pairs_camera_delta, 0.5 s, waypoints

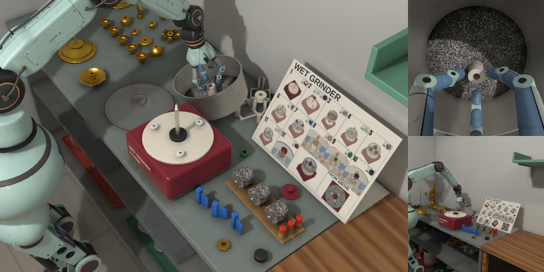R 17 -184 1909, 27 73 63, -96 12 26, 42, tips 0 -29 147, 25 15 147, -25 15 147. Base. Camera 1365, 0 -69 -73

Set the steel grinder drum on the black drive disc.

position x=+10 y=+26 z=+23 rotation rx=+0.1 ry=+0.1 rz=-0.1 grip=-1 index index_x=+0 index_y=+0 index_z=+0 middle middle_x=+0 middle_y=+0 middle_z=+0
